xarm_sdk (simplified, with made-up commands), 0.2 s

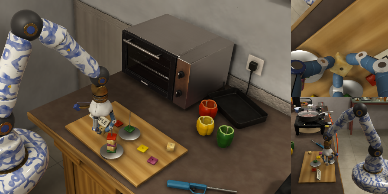R 426 -90 69, 1 0 -100, 92 40 1, 24, tips 0 -17 144, 20 9 145, -19 8 145. Camera -309 -1024 1058, 59 57 -57, 71 -70 5
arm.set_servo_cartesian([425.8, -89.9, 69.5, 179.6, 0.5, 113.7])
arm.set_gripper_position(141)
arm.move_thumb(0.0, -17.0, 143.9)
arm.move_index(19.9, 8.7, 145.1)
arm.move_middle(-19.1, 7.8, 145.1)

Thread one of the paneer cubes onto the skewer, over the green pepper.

arm.set_servo_cartesian([450.3, -101.9, 106.7, 179.7, 0.3, 107.5])
arm.set_gripper_position(52)
arm.move_thumb(0.0, -9.0, 140.0)
arm.move_index(2.4, 1.7, 136.7)
arm.move_middle(-0.2, 0.9, 136.1)
